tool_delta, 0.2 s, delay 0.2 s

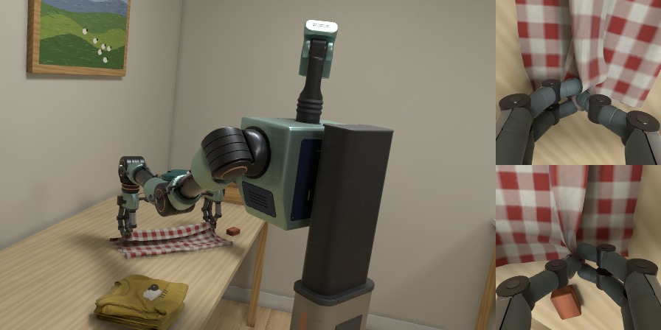R -74 589 1747, 0 100 1, -62 -1 78, 0, tips 0 -6 142, 12 6 145, -12 6 144. L -350 588 1529, -1 100 1, 62 2 -79, 0, tips 0 6 143, 12 -5 144, -12 -7 144. Base. Camera 646, 2 19 98, 99 -12 0

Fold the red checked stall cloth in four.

R505505515502500500500t500518489i500485493m500485493 L495496515498500500501t500482489i500514493m500514494 B500500500
